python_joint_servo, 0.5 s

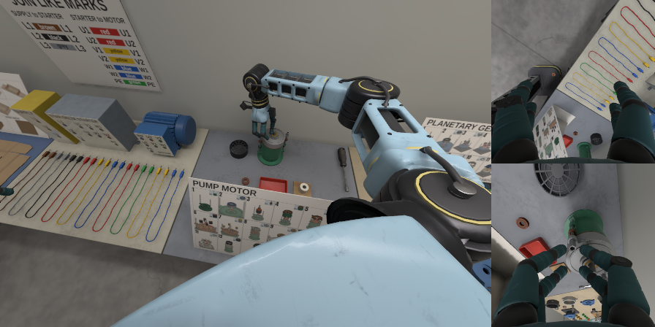R joints 76 45 -87 75 -98 95 -91, 509 -308 172, -20 -13 -97, 53 -85 0, 17, tips 19 -16 131, 19 17 131, -19 17 131, -19 -17 131. L joints 136 83 -123 113 -80 100 29, 399 383 354, 0 0 -100, 100 0 0, 112, tips 19 66 131, 19 -66 131, -19 -66 131, -19 66 131. Torso joints 848. Base. Head -26 57. Camera 117 -30 685, 48 -24 -84, -43 -90 0
right.servo_j([1.331, 0.782, -1.514, 1.314, -1.716, 1.660, -1.597])
right.gripper.move(0.017)
right.move_thumb(0.019, -0.016, 0.131)
right.move_index(0.019, 0.017, 0.131)
right.move_middle(-0.019, 0.017, 0.131)
right.move_ring(-0.019, -0.017, 0.131)
left.servo_j([2.379, 1.442, -2.147, 1.969, -1.396, 1.744, 0.514])
left.gripper.move(0.112)
left.move_thumb(0.019, 0.066, 0.131)
left.move_index(0.019, -0.066, 0.131)
left.move_middle(-0.019, -0.066, 0.131)
left.move_ring(-0.019, 0.066, 0.131)
torso.move(0.848)
base.move(0.000, 0.000, 0.000)
head.move(-0.450, 1.000)

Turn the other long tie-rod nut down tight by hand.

right.servo_j([1.362, 0.834, -1.603, 1.472, -1.878, 1.546, -2.364])
right.move_middle(-0.019, 0.016, 0.131)
left.servo_j([2.378, 1.441, -2.147, 1.968, -1.395, 1.743, 0.513])
head.move(-0.447, 1.000)
